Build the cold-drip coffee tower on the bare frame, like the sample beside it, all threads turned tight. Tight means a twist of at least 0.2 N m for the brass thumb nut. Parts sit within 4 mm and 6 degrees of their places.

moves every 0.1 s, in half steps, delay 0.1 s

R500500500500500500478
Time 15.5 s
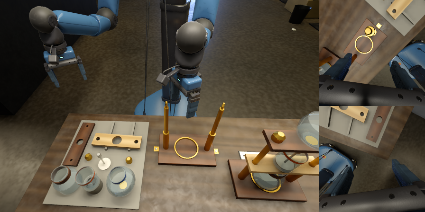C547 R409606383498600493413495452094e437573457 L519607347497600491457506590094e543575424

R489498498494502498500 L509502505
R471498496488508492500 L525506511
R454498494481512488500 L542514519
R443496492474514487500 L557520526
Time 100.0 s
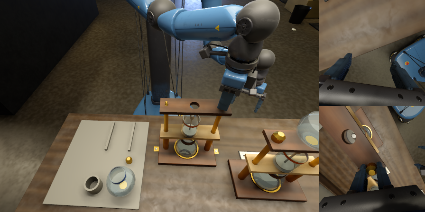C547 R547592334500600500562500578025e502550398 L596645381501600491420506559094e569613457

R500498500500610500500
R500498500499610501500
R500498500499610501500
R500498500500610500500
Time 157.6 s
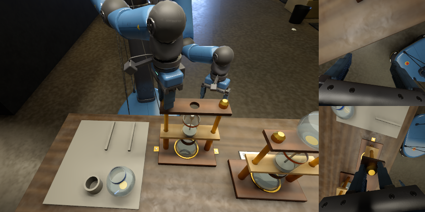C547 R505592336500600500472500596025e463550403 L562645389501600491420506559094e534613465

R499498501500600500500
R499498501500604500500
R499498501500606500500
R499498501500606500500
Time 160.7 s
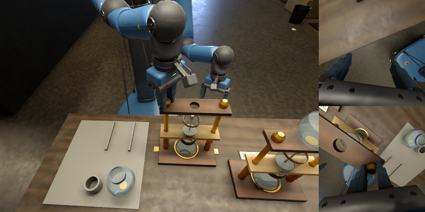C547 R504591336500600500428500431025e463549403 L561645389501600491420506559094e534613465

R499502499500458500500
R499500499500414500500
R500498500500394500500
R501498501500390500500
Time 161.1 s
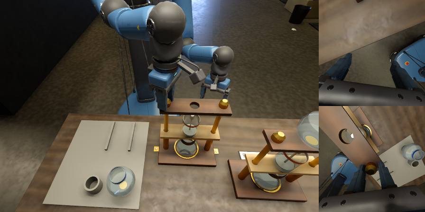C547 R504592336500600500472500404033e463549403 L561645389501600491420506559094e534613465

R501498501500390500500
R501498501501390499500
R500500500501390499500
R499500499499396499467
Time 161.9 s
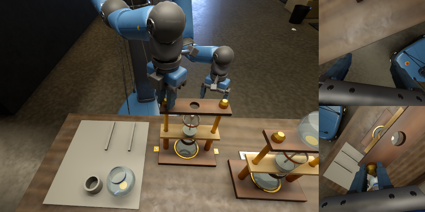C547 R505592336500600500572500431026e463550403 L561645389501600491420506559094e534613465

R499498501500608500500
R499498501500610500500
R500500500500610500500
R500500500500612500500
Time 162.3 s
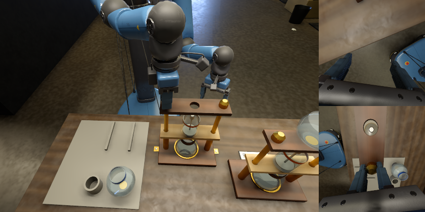C547 R504592336501600500491500400026e463550403 L561645389501600491420506559094e534613465

R500500500500612500500
R500500500500604500500
R500500500500566500500
hold
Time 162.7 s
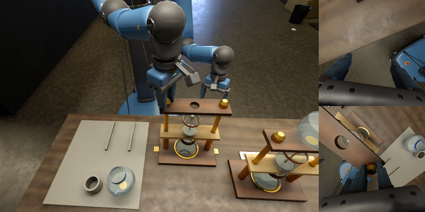C547 R505592336500600500429500429026e463551403 L562645389501600491420506559094e534613465

hold
hold
R499498499500500500512
hold
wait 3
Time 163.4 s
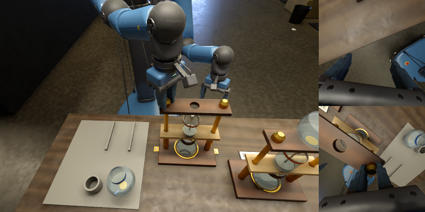C547 R504592336501600500428500430037e463550403 L561645389501600491420506559094e534613465

hold
R500488500
R500468500
R492456491496502496528
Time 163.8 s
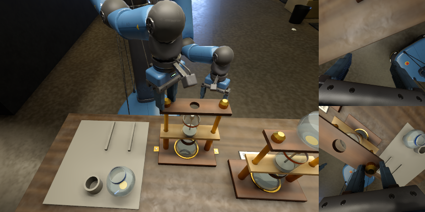C547 R504590336501600500428500430037e463548402 L561645389501600491420506559094e534613465

R480456474490504491500
R466470457485506484500
R455490442479506479500
R449514436475506477500
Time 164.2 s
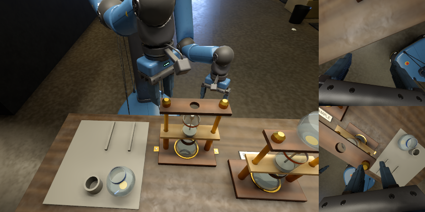C547 R499582329509599490426500433037e457553400 L562645389501600491420506559094e534613465

R449534436473508476500
R450550442473508476500
R450564445473508479500
R449572449473508479500
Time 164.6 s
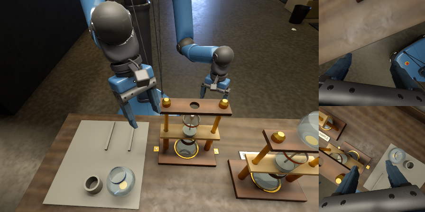C547 R488590315525592470422500437065e445570402 L561645389501600491420506559094e534613465

R450574453472508478500
R452574458470508479500
R452570460470508479500
R452566463470508479500
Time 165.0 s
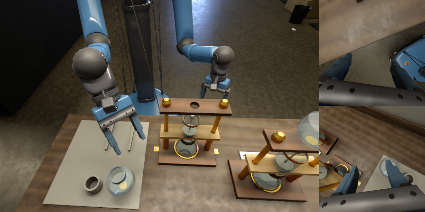C547 R477607305536578450419500442065e434585410 L561645389501600491420506559094e534613465

R453562466469508481500
R460554473473506482500
R469540481479504487500
R481524488487504494500
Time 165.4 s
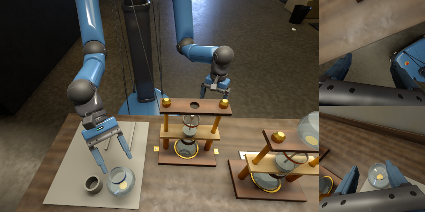C547 R467619299543561433416501446065e428594416 L561645389501600491420506559094e534613465

R493510496
hold
hold
hold
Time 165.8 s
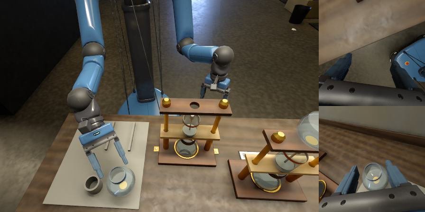C547 R466622298543557430415500447065e427594417 L561645389501600491420506559094e534613465

hold
R503498500
hold
hold
hold
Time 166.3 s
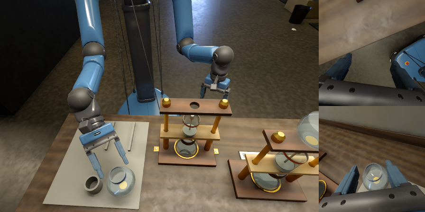C547 R466621297543557430415500447065e427594417 L561645389501600491420506559094e534613465

R503512497
R505524491
R506530490
R506530490
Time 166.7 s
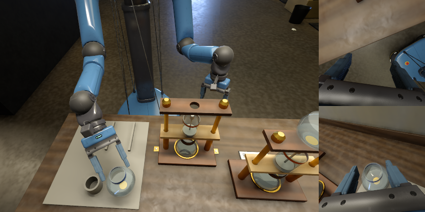C547 R467625296543557430415500447065e428593416 L561645389501600491420506559094e534613465

R507528493
R505522494
R503512497
hold
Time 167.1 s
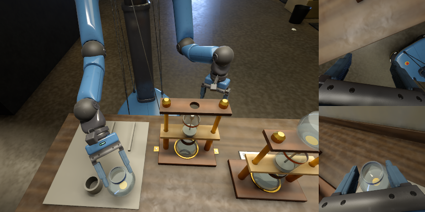C547 R468631294543557431415500447065e428591414 L561645389501600491420506559094e534613465

hold
R499500501500500500460
R500500500500500500460
R500500500500500500460
hold
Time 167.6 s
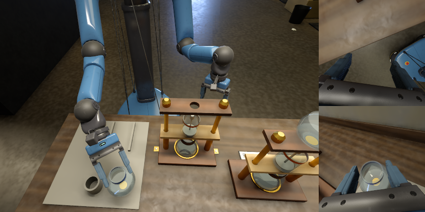C547 R468631294543557430415500447065e428591414 L561645389501600491420506559094e534613465

hold
R500500503500500500460
R499502501500500500490
R500502500501500501490
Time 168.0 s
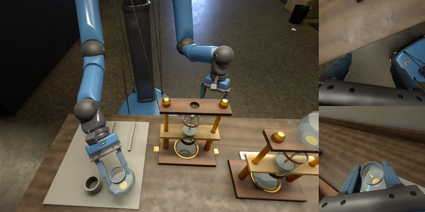C547 R468630294543557430415500447049e428591414 L561645389501600491420506559094e534613465

R500502500501500501490
hold
hold
hold
hold
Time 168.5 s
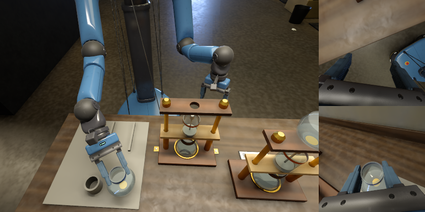C547 R468630294543557430415500447049e429591414 L561645389501600491420506559094e534613465

R500482500
R500460500
R503436500500498500500
R507426504499496499500
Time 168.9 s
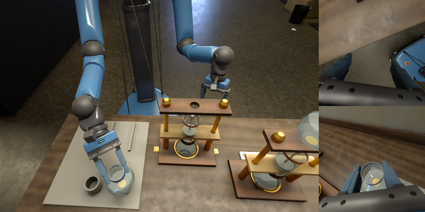C547 R468623294544558431415500447049e429591414 L561645389501600491420506559094e534613465

R522422514499490499500
R540422525499482499500
R553420531499474499500
R562418536499470499500
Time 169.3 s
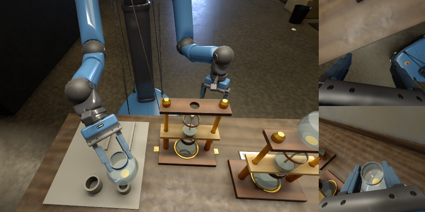C547 R476607299552557437423500436049e430590413 L561645389501600491420506559094e534613465

R565416539496470499500
R566418537494472498500
R567416536494476498500
R566416534491480498500
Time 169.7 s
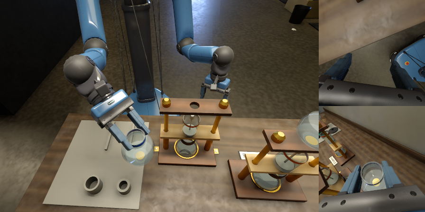C547 R488591306564555446436499423049e433587411 L561645389501600491420506559094e534613465

R564414533490482496500
R564416533491482495500
R566418537491482495500
R566424540493484496500
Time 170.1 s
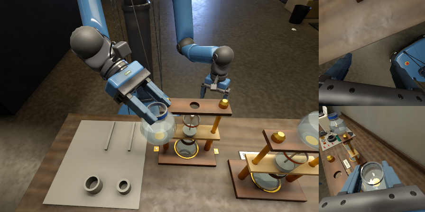C547 R503573313572550452447495415049e439582408 L561645389501600491420506559094e534613465

R572434548497484497500
R576448556501482501500
R573468562506482505500
R565486563512484508500
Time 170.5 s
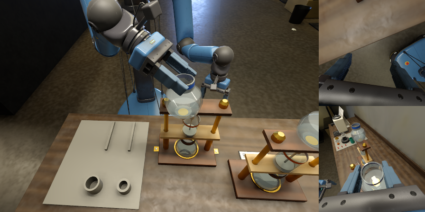C547 R521560326578551463460495408049e449576407 L561645389501600491420506559094e534613465

R549498554512488508500
R531504538510492506500
R515504519
hold
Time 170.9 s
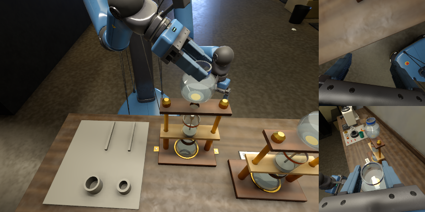C547 R529560334577557472466500406049e453573408 L562645389501600491420506559094e534613465

hold
hold
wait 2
R499506501
R500516500501500501500
